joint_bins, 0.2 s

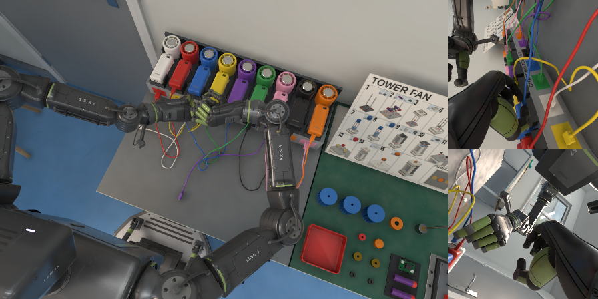R joints 59 37 -46 76 -35 80 16, 519 -72 220, 39 92 -3, -92 39 0, 10, tips 17 29 106, 18 65 108, 7 44 74, -10 40 66, -21 39 60. L joints 97 27 -117 108 5 -33 34, 556 -21 93, 83 -3 -55, -2 100 -7, 2, tips 18 -34 106, 18 -58 108, 7 -45 62, -11 -43 56, -22 -42 51. Torso joints 343. Base. Camera 174 -274 951, 30 10 -95, 34 -94 1

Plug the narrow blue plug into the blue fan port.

128 128 128 128 128 128 128 27 128 128 128 128 128 128 128 128 128 128 128 128 128 128 128 140 123 119 120 146 147 123 0 128 128 128 128 128 128 128 128 128 128 128 128 128 128 128 128 128 128 128
